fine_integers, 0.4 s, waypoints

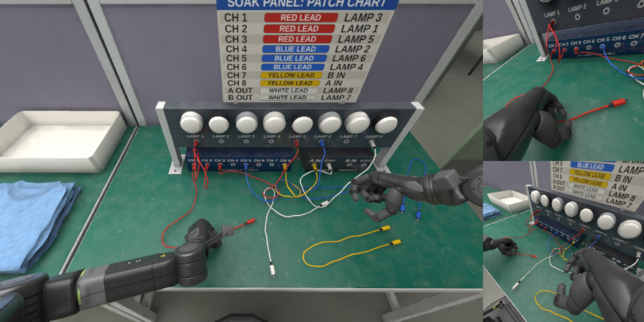R 345 -276 1028, -20 47 -86, 95 31 -6, 13, tips 17 27 106, 17 67 108, 6 43 74, -10 40 66, -21 39 60. L 377 81 806, 21 -36 -91, -86 -50 0, 2, tips 19 -33 116, 17 -56 118, 7 -44 67, -10 -42 58, -21 -40 53. Base. Head 0 47. Camera 69 -2 1486, 68 0 -73, 0 -100 0
34515,-27622,102782,-15811,-21360,-3661,1286,1740,2733,10598,1720,6691,10798,630,4347,7411,-1000,3995,6597,-2118,3869,6000,37670,8079,80616,24963,-14357,5484,193,1879,-3311,11631,1727,-5648,11752,679,-4361,6683,-1010,-4205,5843,-2147,-3972,5308,0,0,0,7,8207

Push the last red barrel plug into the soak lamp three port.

34460,-27615,102785,-15812,-21371,-3674,1321,1737,2728,10599,1726,6699,10787,629,4355,7382,-1006,3985,6590,-2089,3917,5971,37500,8227,79985,25034,-14395,5337,7833,1446,1710,12065,1615,-11352,11987,577,-4344,7460,-1008,-4091,6374,-2130,-3881,5960,-12,-16,-3,4,8198
